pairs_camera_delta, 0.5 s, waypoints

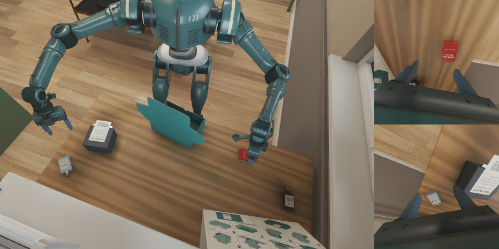R -585 24 949, 2 66 75, 95 -25 19, 78. L 296 134 927, 12 56 82, 39 -78 48, 86. Base. Camera 1722, 4 -51 -86

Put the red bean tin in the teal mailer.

R: position x=+0 y=+0 z=+0 | L: position x=+0 y=+0 z=+0 | base forward=+6 left=-17 turn_left=+1.9
